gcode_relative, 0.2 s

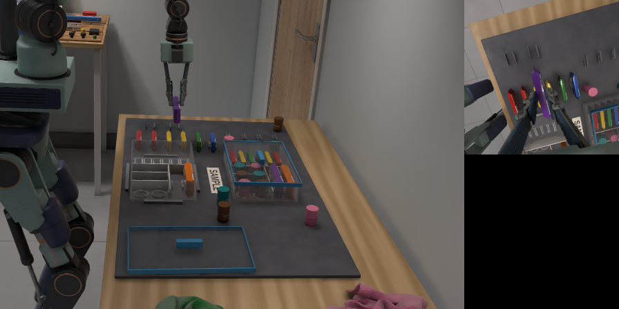R 405 117 152, 4 0 -100, 100 1 4, 20. Base. Camera 298 -1783 822, 14 90 -41, 99 -12 8

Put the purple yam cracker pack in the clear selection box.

G91 G1 X-2.3 Y-44.9 Z0.0 A0.0 B-0.7 C0.0 S17.6
